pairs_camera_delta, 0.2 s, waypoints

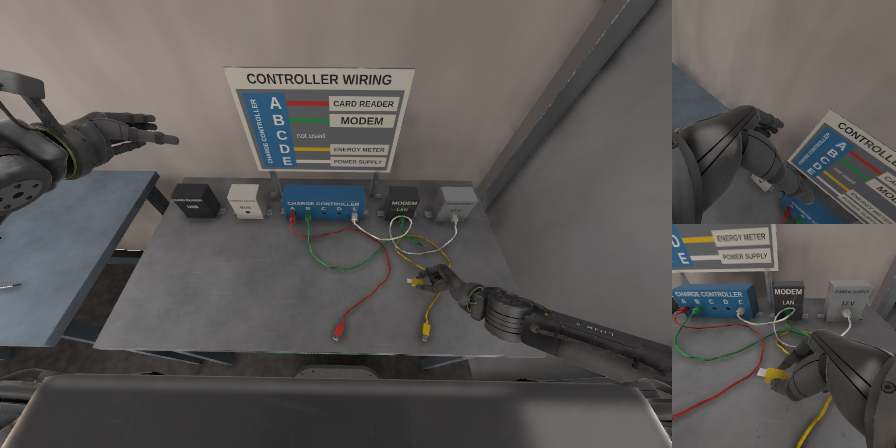R 217 149 618, -65 34 68, 23 -76 60, 4, tips 13 28 104, 13 51 105, 6 38 53, -9 36 47, -18 35 43. L -287 -152 390, 65 -25 72, 72 50 -48, 81, tips 13 10 103, 18 -89 104, 3 -89 105, -11 -90 102, -24 -88 86. Base. Camera 664, 0 -57 -82

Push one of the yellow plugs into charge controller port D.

R: position x=+3 y=-7 z=+0 rotation rx=+0.3 ry=+1.0 rz=+1.4 grip=-4 thumb thumb_x=+3 thumb_y=+25 thumb_z=-11 index index_x=+5 index_y=-25 index_z=-12 middle middle_x=+0 middle_y=+0 middle_z=+0 ring ring_x=+0 ring_y=+0 ring_z=+0 little little_x=+1 little_y=-2 little_z=+1 | L: position x=-1 y=+0 z=+0 rotation rx=+0.1 ry=+0.0 rz=+0.0 | base forward=+0 left=+0 turn_left=+0.0
